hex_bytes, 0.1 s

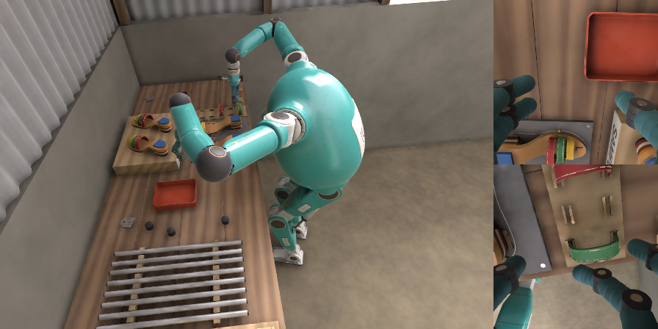R -97 853 1345, -2 100 0, 5 0 100, 67, tips 0 -55 146, 12 54 146, -12 4 145. L -233 756 802, 1 100 0, -100 1 -7, 73, tips 0 46 145, 12 -44 146, -12 -44 147. Base. Camera 956, -3 71 71, 100 4 0

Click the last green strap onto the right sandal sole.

7B18508527FD7F57F976F8008008008008008008008008008008008008008008006C8800800800800800800800800800800800800
